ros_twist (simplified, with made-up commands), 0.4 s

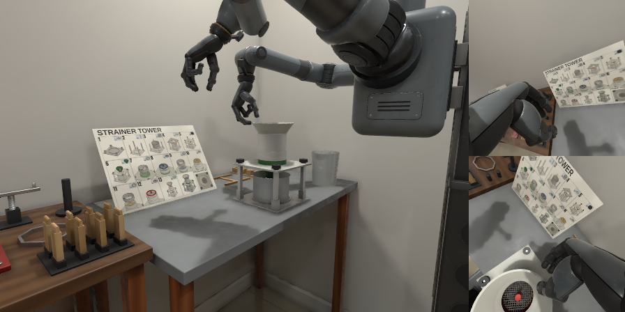R 524 -61 299, -60 -6 -80, 78 14 -60, 26, tips 17 25 123, 25 68 125, 6 68 125, -13 41 66. L 529 192 394, -2 1 -100, -89 -46 1, 26, tips 17 -25 123, 25 -67 125, 6 -68 124, -13 -40 66. Base. Camera -35 775 312, 60 -79 -15, -80 -61 0

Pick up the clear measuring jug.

right_twist: {linear: {x: 0.018, y: 0.004, z: 0.041}, angular: {x: 0.04, y: -0.28, z: 0.26}}
right_gripper: {position: 0.026}
right_thumb: {thumb_x: 0.000, thumb_y: 0.000, thumb_z: 0.000}
right_index: {index_x: 0.000, index_y: 0.000, index_z: 0.000}
right_middle: {middle_x: 0.000, middle_y: 0.000, middle_z: 0.000}
right_ring: {ring_x: 0.000, ring_y: 0.000, ring_z: 0.000}
left_twist: {linear: {x: 0.000, y: 0.000, z: 0.000}, angular: {x: 0.00, y: 0.00, z: 0.00}}
left_gripper: {position: 0.026}
left_thumb: {thumb_x: 0.000, thumb_y: 0.000, thumb_z: 0.000}
left_index: {index_x: 0.000, index_y: 0.000, index_z: 0.000}
left_middle: {middle_x: 0.000, middle_y: 0.000, middle_z: 0.000}
left_ring: {ring_x: 0.000, ring_y: 0.000, ring_z: 0.000}
cmd_vel: {linear: {x: 0.000, y: 0.000}, angular: {z: 0.000}}
